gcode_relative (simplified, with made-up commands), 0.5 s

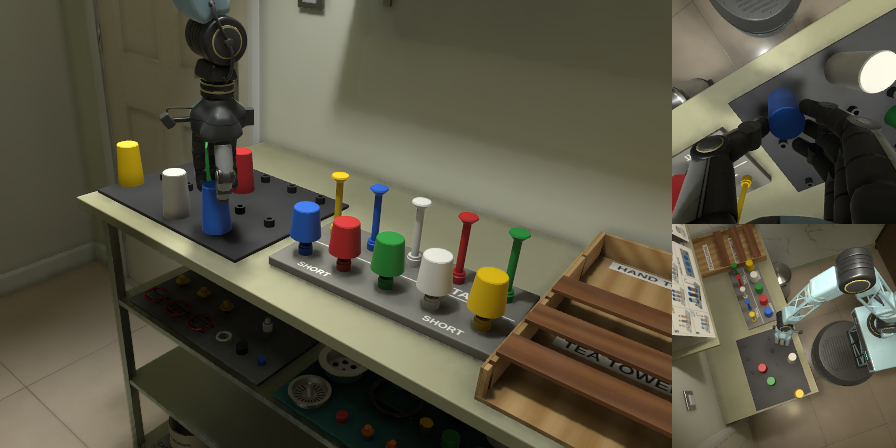R 575 -87 111, 2 4 -100, 42 91 5, 40, tips 0 -30 175, 30 28 177, 0 33 178, -30 24 176. Camera -3 -940 540, 65 61 -44, 70 -71 6

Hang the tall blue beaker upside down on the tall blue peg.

G91 G1 X33.0 Y-45.9 Z70.1 A0.0 B0.0 C0.0 S25.7
M100 (thumb) 0.0 -9.7 3.0
M100 (index) 0.0 3.9 1.0
M100 (middle) 0.0 6.9 2.9
M100 (ring) 0.0 4.2 1.0
